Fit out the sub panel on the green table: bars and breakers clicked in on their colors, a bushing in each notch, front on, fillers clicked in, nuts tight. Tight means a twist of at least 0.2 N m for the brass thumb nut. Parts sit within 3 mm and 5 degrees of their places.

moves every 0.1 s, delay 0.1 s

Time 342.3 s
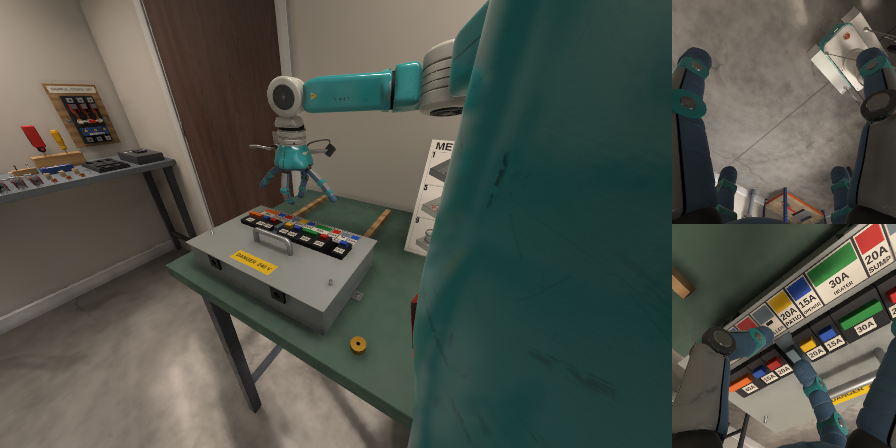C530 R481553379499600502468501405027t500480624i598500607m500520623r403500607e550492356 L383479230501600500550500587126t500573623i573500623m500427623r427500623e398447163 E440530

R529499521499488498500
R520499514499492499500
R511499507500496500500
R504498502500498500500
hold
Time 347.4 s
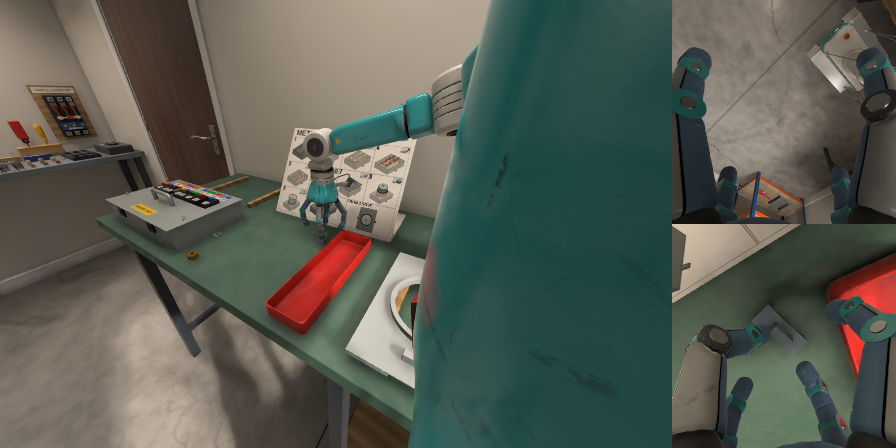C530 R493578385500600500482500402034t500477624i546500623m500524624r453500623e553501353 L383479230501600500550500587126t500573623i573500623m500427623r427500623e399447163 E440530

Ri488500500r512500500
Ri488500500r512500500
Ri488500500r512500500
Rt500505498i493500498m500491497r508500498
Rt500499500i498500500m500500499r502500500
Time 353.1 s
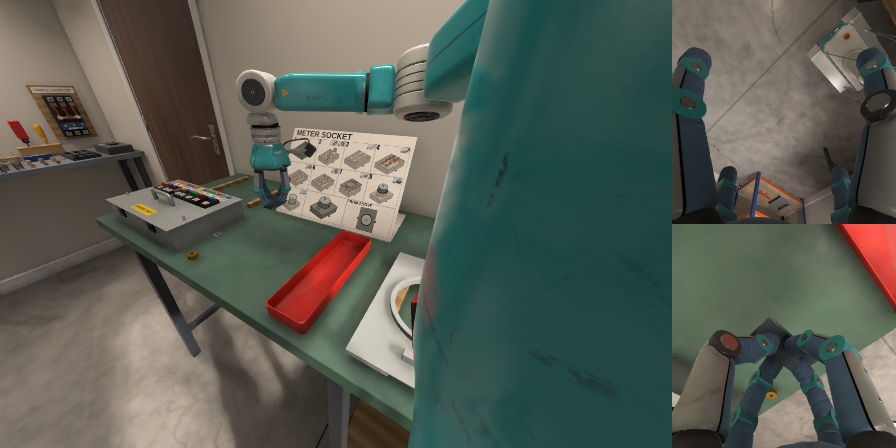C530 R466552369500600500449500414016t500487621i513500621m500516622r487500621e537496355 L383479230501600500550500587126t500573623i573500623m500427623r427500623e399447163 E440530

Rt500535467i527500505r473500505
Ri528500500r472500500
Ri528500498r472500498
Ri528500495r472500495
Ri528500492r472500492
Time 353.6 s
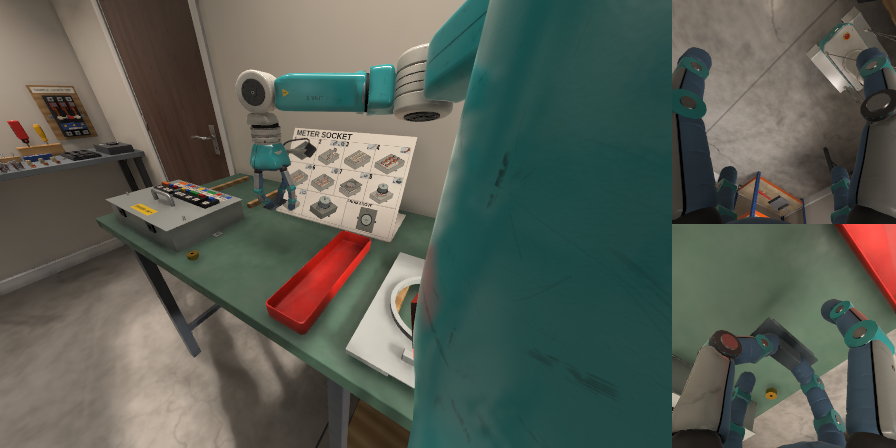C530 R466552369500600500449500414016t500487621i555500627m500516622r445500628e537496355 L383479230501600500550500587126t500573623i573500623m500427623r427500623e399447163 E440530

Ri527500489r473500489
Ri526500487r475500487
hold
B506500500
B517500500
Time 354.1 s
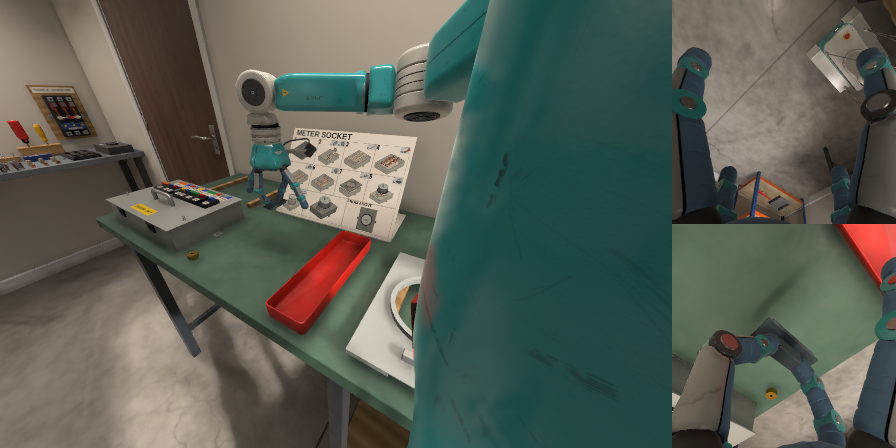C530 R466552369500600500449500414016t500487621i590500614m500516622r411500614e536496356 L383479230501600500550500587126t500573623i573500623m500427623r427500623e398447163 E440530

B528500500
B538500499
B547500499
B555500499
B561500499
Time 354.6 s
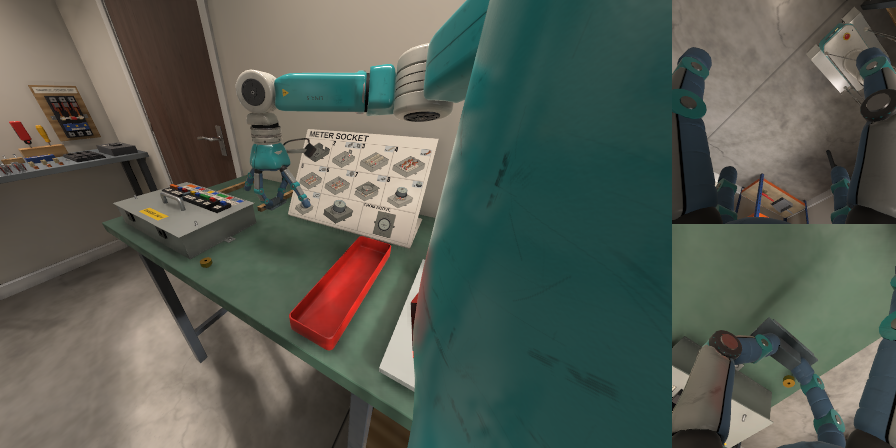C530 R466552369500600500449500414016t500487621i592500612m500516622r409500612e534496357 L383479230501600500550500587126t500573623i573500623m500427623r427500623e395447165 E440530

B565500498
B566500498
B565500498
B561500498
B555499499
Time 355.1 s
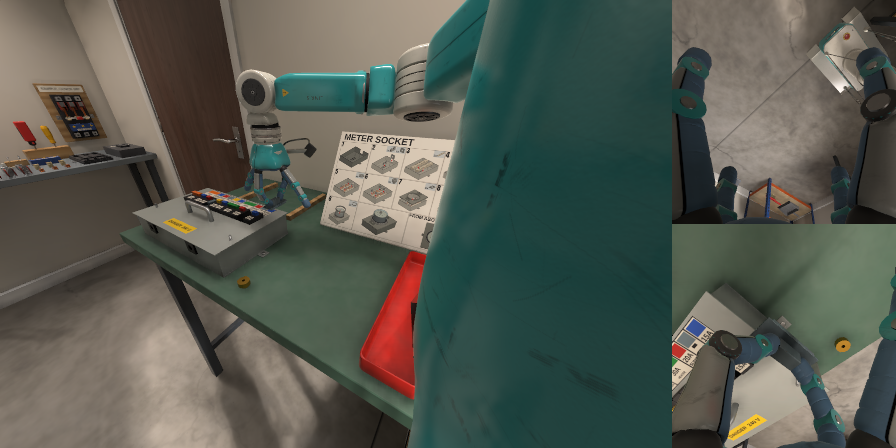C530 R466552369500600500449500414016t500487621i592500612m500516622r409500612e535495356 L383479230501600500550500587126t500573623i573500623m500427623r427500623e396446164 E440530

B548499499
B539499501
B528499503
B516499503
hold
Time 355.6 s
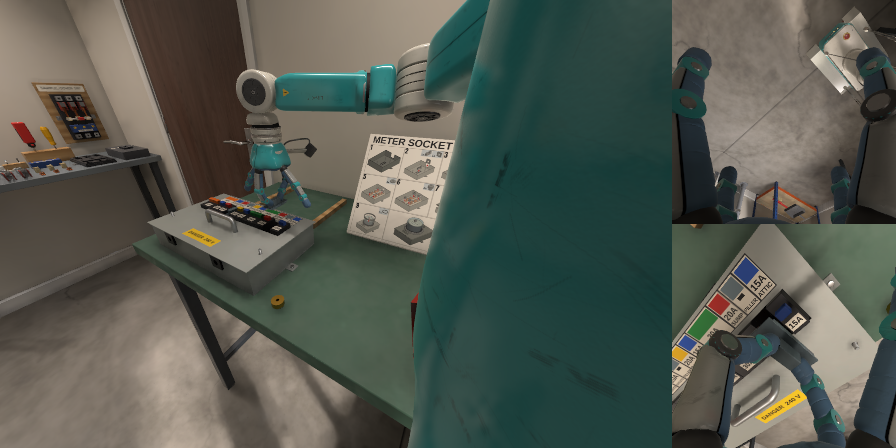C530 R466552369500600500449500414016t500487621i592500612m500516622r409500612e537495355 L383479230501600499550500587126t500573623i573500623m500427623r427500623e399446163 E440530

hold
hold
hold
hold
R497506502500500501500 B500500500
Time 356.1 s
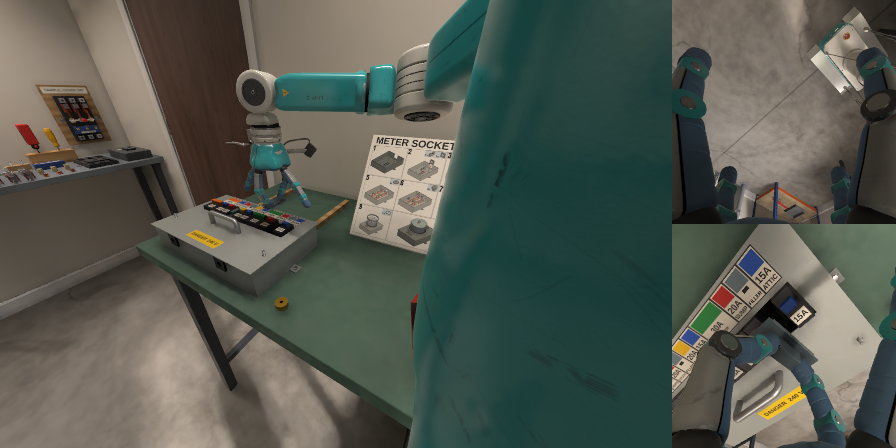C530 R466552369500600500449500414016t500487621i592500612m500516622r409500612e537496355 L383479230501600500550500587126t500573623i573500623m500427623r427500623e399447163 E440530

R496514503501500503500
R497520503
R498521502
R499519501500500501500
R501514500
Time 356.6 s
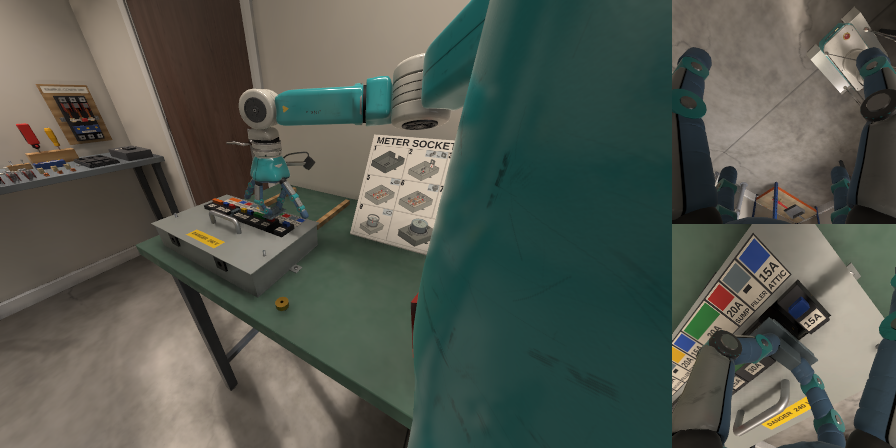C530 R464561370497600501449499414016t500487621i592500612m500516622r409500612e535500353 L383479230501600500550500587126t500573623i573500623m500427623r427500623e399447163 E440530

R502507500
hold
hold
hold
R501503499 L501498500
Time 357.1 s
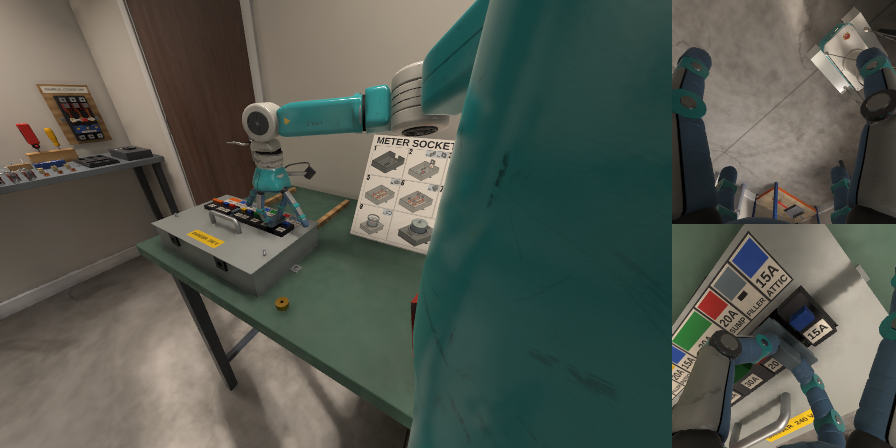C530 R464564371497600501449499414016t500487621i592500612m500516622r409500612e536501353 L383479230501600500550500587126t500573623i573500623m500427623r427500623e399447163 E440530

R502507499499500501500
R502510499
R501510500
R500511499
R500511499
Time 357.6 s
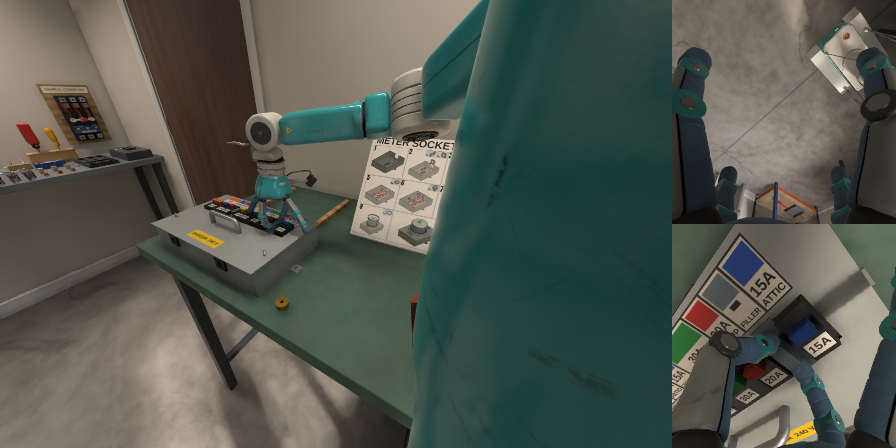C530 R464569371496600500450498414016t500487621i592500612m500517622r409500612e535503352 L383479230501600500550500587126t500573623i573500623m500427623r427500623e399446163 E440530

R501514499i504500496r495500496
R501519500
Rr495500496
R500517499
R500510499r500500499
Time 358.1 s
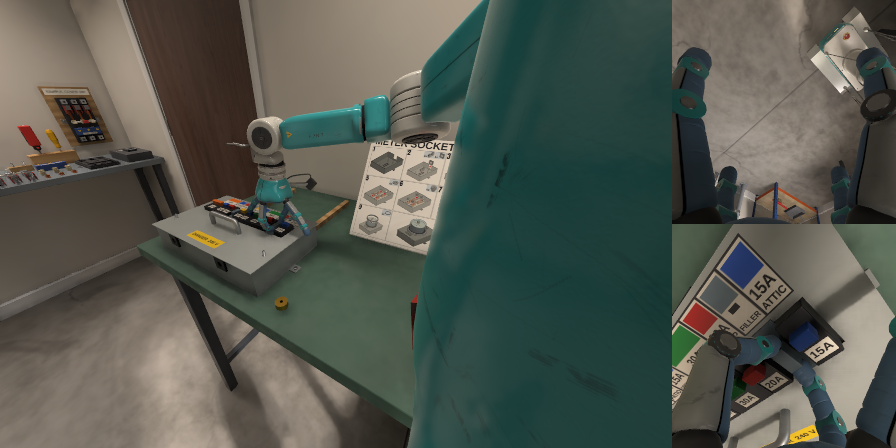C530 R464570372495600501449498414016t500488620i595500608m500518621r404500608e535504353 L383479230501600500550500587126t500573623i573500623m500427623r427500623e398447164 E440530

R500503499
R500498499
R500494499r499500500
R500494499r498500498
R500494499r498500498
